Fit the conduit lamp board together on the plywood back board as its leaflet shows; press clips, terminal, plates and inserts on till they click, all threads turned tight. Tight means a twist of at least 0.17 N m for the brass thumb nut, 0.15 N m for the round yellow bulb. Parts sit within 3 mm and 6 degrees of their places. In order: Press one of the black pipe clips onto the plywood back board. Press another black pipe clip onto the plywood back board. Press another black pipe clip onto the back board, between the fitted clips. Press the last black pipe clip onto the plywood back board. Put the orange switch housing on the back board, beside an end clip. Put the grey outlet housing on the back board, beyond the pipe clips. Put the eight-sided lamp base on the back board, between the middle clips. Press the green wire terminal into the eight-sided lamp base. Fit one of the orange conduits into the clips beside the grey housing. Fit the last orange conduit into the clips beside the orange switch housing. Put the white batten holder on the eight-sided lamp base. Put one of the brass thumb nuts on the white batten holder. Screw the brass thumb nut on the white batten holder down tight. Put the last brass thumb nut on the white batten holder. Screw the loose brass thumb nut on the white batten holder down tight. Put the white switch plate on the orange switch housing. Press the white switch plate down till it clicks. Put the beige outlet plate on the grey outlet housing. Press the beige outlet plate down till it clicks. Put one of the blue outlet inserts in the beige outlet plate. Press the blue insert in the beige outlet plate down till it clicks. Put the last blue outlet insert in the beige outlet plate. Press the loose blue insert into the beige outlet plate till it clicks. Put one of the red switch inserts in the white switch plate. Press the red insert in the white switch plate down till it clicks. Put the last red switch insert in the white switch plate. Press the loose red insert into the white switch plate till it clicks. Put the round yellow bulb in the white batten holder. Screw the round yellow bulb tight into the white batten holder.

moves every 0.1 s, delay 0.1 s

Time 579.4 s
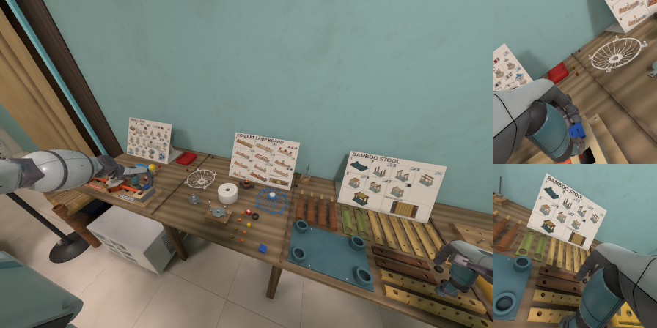C537 R638633299500600500564500577050t522510653i522606654m509554593e663549174 L355669425501600501461501408025t521465653i533419654m509420654e347555306

Li500499500
Lt500501500m500499500
Lt500501500i500499500
Li500499500m500499500
Lt500506500i500495500m500495499
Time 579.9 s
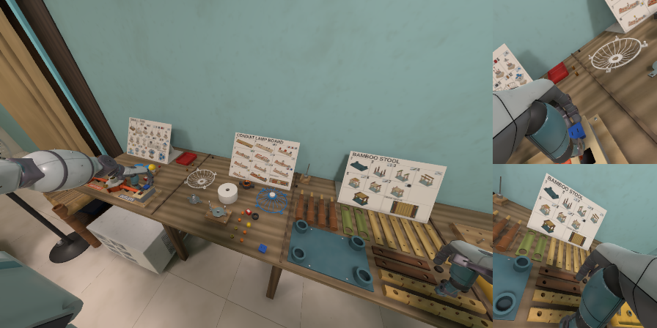C537 R638633299500600500564500577050t522510653i522606654m509554593e663549174 L355669425501600501461501408028t521467653i533417655m509418655e347555306

Lt500507500i500494500m500493499
Lt501507500i500496500m500495500
Lt501502500i500499500m500499500
L501496502t500499500i500501500
L502490505499500500500t500498500
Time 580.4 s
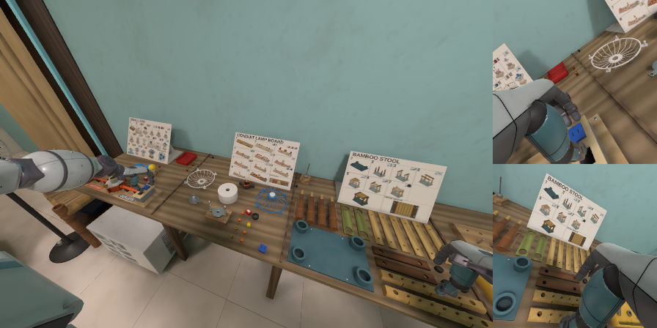C537 R638632299500600500564500577050t522510653i522606654m509554593e663549174 L355669425501600501461501408040t521473653i533412654m509412654e347555306

L505490510
L507497515500500501500
L507505514
L504509507
L500511501
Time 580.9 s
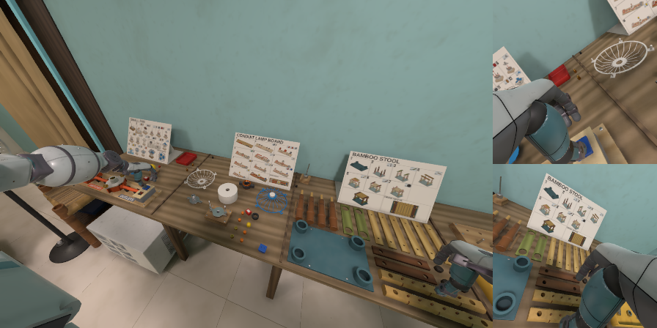C537 R638633299500600500564500577050t522510653i522606654m509554593e663549174 L357666431500600500461500408040t522474653i533413654m509413654e350555310

L499515500t500497500
L499516500
Lt500497500
hold
Lt499497501
